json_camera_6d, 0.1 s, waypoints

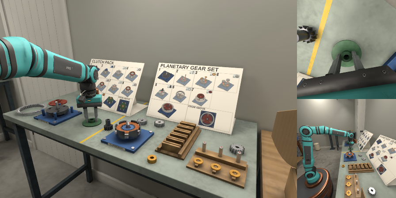R -279 101 909, 0 95 32, -98 6 -17, 33. Camera 406, -1 -95 -32
{"arm": {"position": [-0.279, 0.101, 0.909], "rotation": [0.181, 0.313, -0.932, -0.984, 0.061, -0.170], "gripper": 0.033}}

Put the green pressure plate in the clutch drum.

{"arm": {"position": [-0.276, 0.063, 0.892], "rotation": [0.181, 0.314, -0.932, -0.984, 0.059, -0.171], "gripper": 0.022}}
